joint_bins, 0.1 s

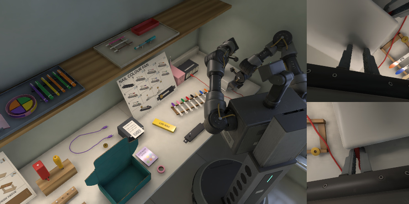R joints 118 7 -126 123 -56 -13 -7, 494 -99 793, 38 2 -92, 42 -90 16, 11. L joints 110 -16 -122 50 -63 43 -152, 601 -69 852, -2 -14 -99, -71 70 -8, 25. Torso joints 559. Base. Camera -581 757 2030, 65 -17 -74, -25 -97 0

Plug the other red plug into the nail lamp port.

128 129 128 128 129 128 127 0 128 128 127 127 128 129 128 60 128 128 128 128
